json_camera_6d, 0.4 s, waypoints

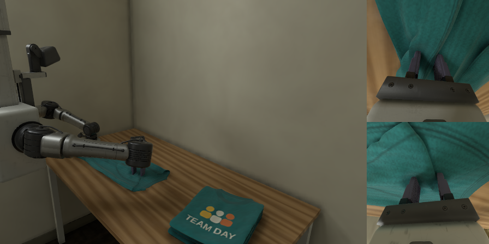R -246 276 1364, -3 95 30, 96 11 -26, 40. L -581 201 1572, -14 92 37, 64 -21 74, 32. Base. Camera 690, 3 -96 -29
{"right": {"position": [-0.246, 0.276, 1.364], "rotation": [0.286, -0.281, 0.916, 0.958, 0.115, -0.263], "gripper": 0.040}, "left": {"position": [-0.581, 0.201, 1.572], "rotation": [-0.759, -0.339, 0.556, 0.637, -0.208, 0.742], "gripper": 0.032}, "base": [0.000, 0.000, 0.000]}

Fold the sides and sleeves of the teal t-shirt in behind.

{"right": {"position": [-0.247, 0.280, 1.364], "rotation": [0.287, -0.277, 0.917, 0.958, 0.108, -0.267], "gripper": 0.040}, "left": {"position": [-0.580, 0.200, 1.575], "rotation": [-0.759, -0.339, 0.556, 0.637, -0.208, 0.742], "gripper": 0.026}, "base": [0.000, 0.000, 0.000]}
